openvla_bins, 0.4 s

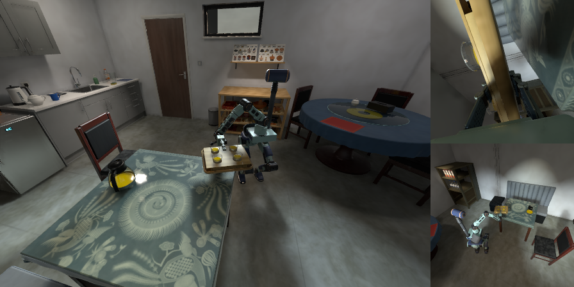R 67 61 1227, 14 50 -86, 2 86 51, 40. Base. Camera 1579, -1 -85 -52

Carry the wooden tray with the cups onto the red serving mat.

220 136 105 127 102 112 1 128 128 128
